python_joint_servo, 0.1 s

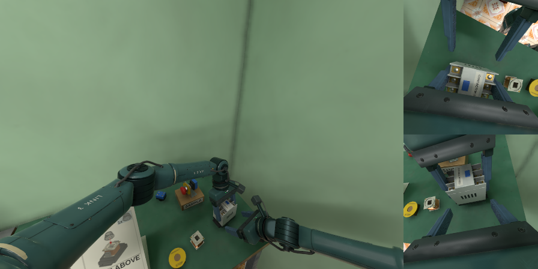R joints 64 35 -102 95 -144 21 -143, 495 -25 875, 43 60 -67, 80 -59 -1, 88. L joints 71 7 -93 47 -82 73 89, 530 20 874, -18 -24 -95, -79 61 0, 80. Torso joints 491. Base. Camera 118 22 1447, 86 21 -47, 24 -97 0
right.servo_j([1.115, 0.618, -1.789, 1.657, -2.518, 0.365, -2.496])
right.gripper.move(0.088)
left.servo_j([1.237, 0.122, -1.628, 0.823, -1.435, 1.267, 1.555])
left.gripper.move(0.080)
torso.move(0.491)
base.move(0.000, 0.000, 0.000)

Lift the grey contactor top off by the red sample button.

right.servo_j([1.114, 0.619, -1.787, 1.659, -2.519, 0.368, -2.495])
left.servo_j([1.225, 0.101, -1.630, 0.788, -1.438, 1.256, 1.556])
left.gripper.move(0.070)
